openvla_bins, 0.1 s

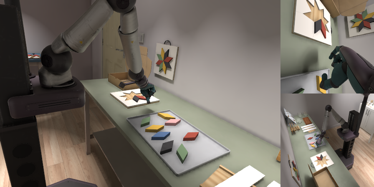R 55 46 987, 38 88 29, 7 -35 94, 32, tips 16 15 108, 16 79 108, 6 44 74, -10 40 66, -21 39 59. Base. Camera 465, 8 -93 -35

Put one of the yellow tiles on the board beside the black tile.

131 135 110 128 126 127 84 128 128 128 128 128 128 128 128 128 128 128 128 128 128 128 128 128 128
